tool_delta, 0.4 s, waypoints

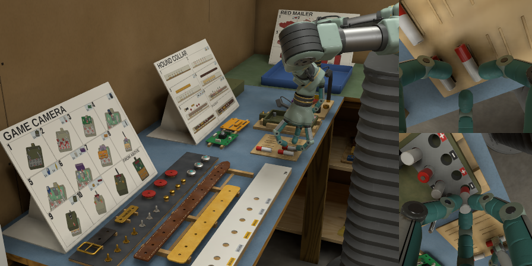R 371 574 1594, 0 100 0, 10 0 -99, 8, tips 0 -13 146, 10 6 147, -10 6 146. L 291 638 1426, -13 99 6, 39 0 92, 34, tips 0 25 133, 22 -13 133, -22 -12 133. Base. Camera 663, 0 38 92, 100 0 0

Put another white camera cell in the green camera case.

R500501502501502500492t500512493i484489490m515491491 L499501514499494501500t500500500i500500500m500500500 B500500500
